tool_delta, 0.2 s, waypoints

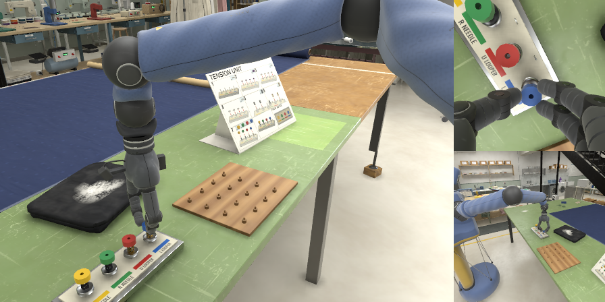R -174 490 671, 1 100 0, -45 0 89, 18, tips 0 -21 176, 15 19 178, -15 20 178. Base. Camera 1422, 0 43 90, 100 0 0

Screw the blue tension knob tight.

R500501501500500501485t500502499i500498499m500498499 B500500500
